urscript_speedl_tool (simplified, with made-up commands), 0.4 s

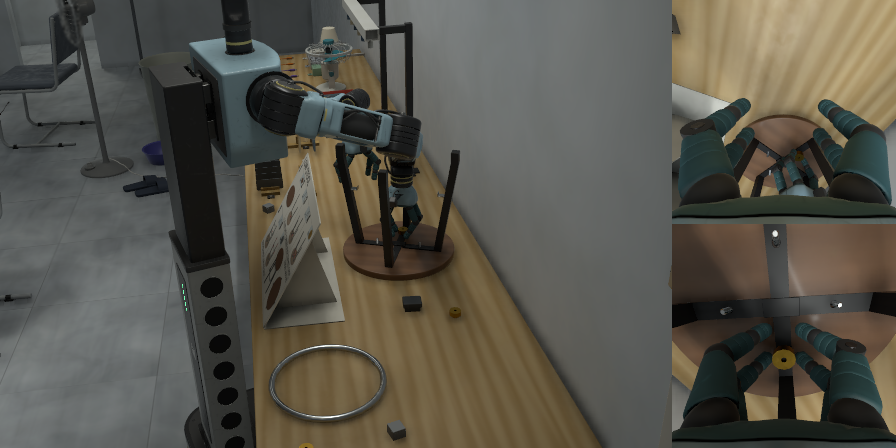R 126 980 1850, -3 100 -9, -94 0 34, 23, tips 19 -20 131, 19 19 131, -19 20 131, -19 -21 131. L 15 881 2004, 0 100 0, 89 0 46, 70, tips 18 43 131, 19 -43 131, -19 -43 131, -19 43 131. Base. Camera 1025, -2 46 89, 100 5 0

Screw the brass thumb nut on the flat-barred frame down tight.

right: speedl(in_tool([-0.013, -0.031, 0.000, 0.17, -0.01, -1.88]), a=5)
right: rq_move(220)
right: set_thumb([0.000, 0.007, 0.000])
right: set_index([0.000, -0.005, 0.000])
right: set_middle([0.000, 0.000, 0.000])
right: set_ring([0.000, 0.000, 0.000])
left: speedl(in_tool([0.000, 0.000, 0.000, 0.00, 0.00, 0.00]), a=5)
left: rq_move(95)
left: set_thumb([0.000, 0.000, 0.000])
left: set_index([0.000, 0.000, 0.000])
left: set_middle([0.000, 0.000, 0.000])
left: set_ring([0.000, 0.000, 0.000])
set_base([0.000, 0.000, 0.000])
